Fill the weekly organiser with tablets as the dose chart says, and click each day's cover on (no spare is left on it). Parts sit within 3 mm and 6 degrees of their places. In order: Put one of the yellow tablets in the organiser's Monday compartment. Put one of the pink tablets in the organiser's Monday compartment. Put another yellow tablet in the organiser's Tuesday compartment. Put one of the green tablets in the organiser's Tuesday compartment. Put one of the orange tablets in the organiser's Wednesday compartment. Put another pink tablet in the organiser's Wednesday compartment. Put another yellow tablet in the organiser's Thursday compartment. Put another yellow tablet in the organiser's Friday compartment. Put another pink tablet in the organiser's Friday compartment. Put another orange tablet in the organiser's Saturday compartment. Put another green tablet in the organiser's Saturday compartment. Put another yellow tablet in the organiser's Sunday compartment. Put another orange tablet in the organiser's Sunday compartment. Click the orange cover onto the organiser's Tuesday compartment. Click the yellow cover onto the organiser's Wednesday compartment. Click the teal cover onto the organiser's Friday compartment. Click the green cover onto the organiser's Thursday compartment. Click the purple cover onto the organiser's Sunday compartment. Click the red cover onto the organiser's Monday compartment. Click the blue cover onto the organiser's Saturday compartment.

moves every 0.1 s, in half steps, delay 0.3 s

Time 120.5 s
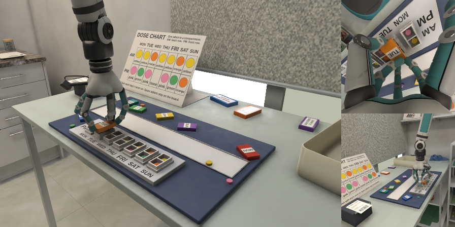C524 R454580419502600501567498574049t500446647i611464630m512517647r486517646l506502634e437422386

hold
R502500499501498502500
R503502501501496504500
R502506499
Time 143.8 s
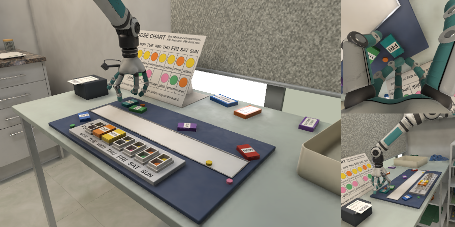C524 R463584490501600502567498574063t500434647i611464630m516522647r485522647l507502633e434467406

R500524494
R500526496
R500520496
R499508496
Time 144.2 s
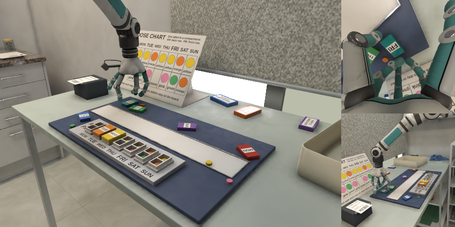C524 R463586490501600502567498574063t500434647i611464630m516522647r485522647l507502633e434469406

hold
hold
hold
Rt500515500m497497500r502496500
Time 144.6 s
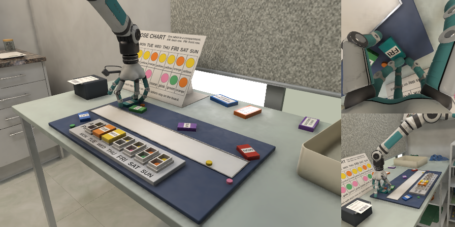C524 R463589490501600502567498574063t500434647i611464630m516522647r485522647l507502633e434471407

hold
Rm498497500
Rr501499500
Rt500505499m499497499r501498499
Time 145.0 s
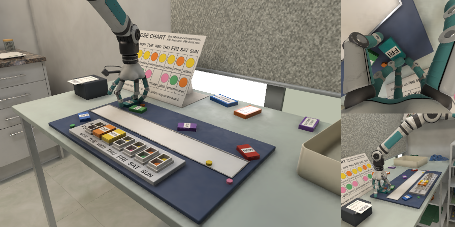C524 R463589490501600502567498574053t500445647i611464630m514520647r486519647l507502633e434471407

Rt500507499m499496499r502497499
Rt500509499m499495498r502496498
Rt500509499m498494498r502495498
Rt500510499m498493497r502493497
Rt500510499m498492497r502492497
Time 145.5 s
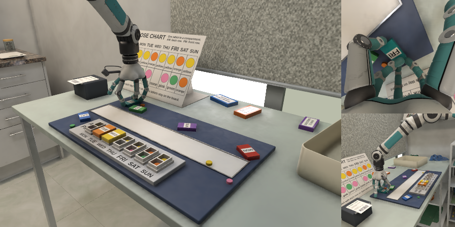C524 R463589490501600502567498574050t500448647i611464630m514519647r487519647l507502633e434471407

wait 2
R500476496
R501454491
R505440468
R510442436
R517460410
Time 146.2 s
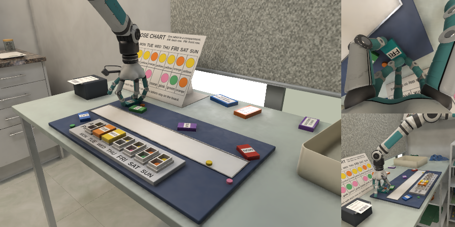C524 R463586490502600502567498574049t500448647i611464630m513518647r487519647l507502633e434466406

R518484395
R520498388
R520498388498500501500
R520498390
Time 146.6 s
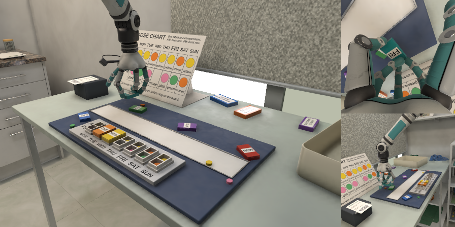C524 R465577475502600502567497574049t500448647i611464630m513518647r487519647l507502633e437445400

R518498390
R518498389
R520498388
R520498388
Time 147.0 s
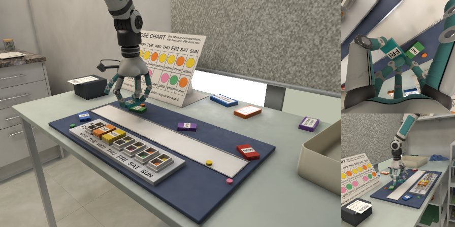C524 R470577451501600502567498574049t500448647i611464630m513518647r487519647l507502633e441433391

R520498390
R518498390
R518500390
R518502395
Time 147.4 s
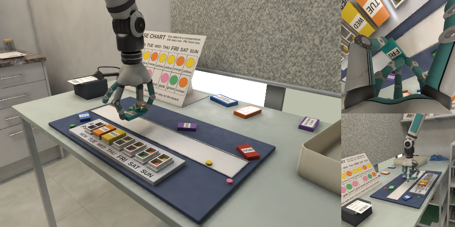C524 R474577426501600502567498574049t500448647i611464630m513518647r487519647l507502633e447424382

R517504404
R512512431
R507518461
R503514484
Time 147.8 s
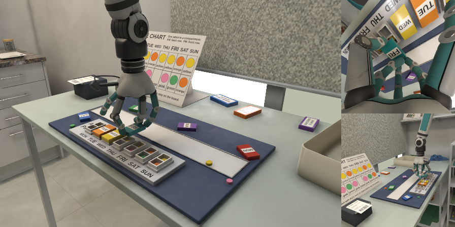C524 R478577403501600502567498574049t500448647i611464630m513518647r487519647l507502633e453420372

hold
R499498498
hold
hold
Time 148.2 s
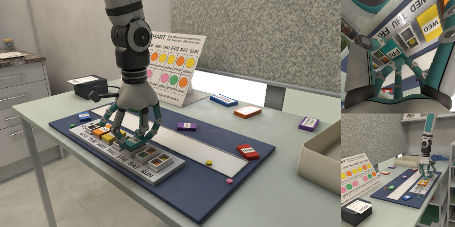C524 R480581396501600502567498574049t500448647i611464630m513518647r487518647l507502633e456421371

hold
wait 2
R499500498
hold
hold
